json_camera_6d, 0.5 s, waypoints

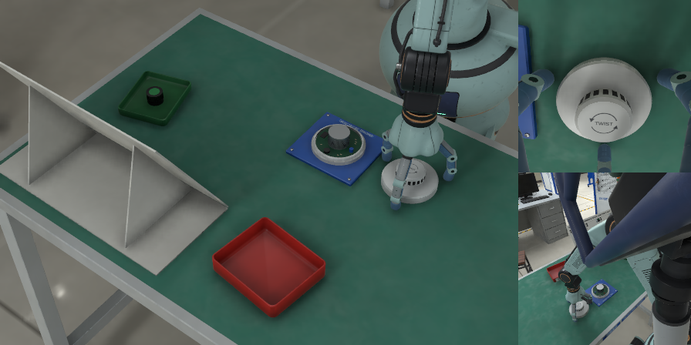R 278 8 1588, 3 69 72, 54 60 -59, 123, tips 0 -67 147, 60 35 146, -63 36 146. Base. Camera 1172, -3 -69 -72
{"arm": {"position": [0.278, 0.008, 1.588], "rotation": [0.840, -0.407, 0.358, 0.541, 0.596, -0.594], "gripper": 0.123, "thumb": [0.000, -0.067, 0.147], "index": [0.060, 0.035, 0.146], "middle": [-0.063, 0.036, 0.146]}, "base": [0.000, 0.000, 0.000]}

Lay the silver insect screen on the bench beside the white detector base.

{"arm": {"position": [0.263, -0.037, 1.557], "rotation": [0.840, -0.407, 0.358, 0.541, 0.596, -0.593], "gripper": 0.095, "thumb": [0.000, -0.057, 0.147], "index": [0.047, 0.027, 0.146], "middle": [-0.047, 0.027, 0.146]}, "base": [0.000, 0.000, 0.000]}
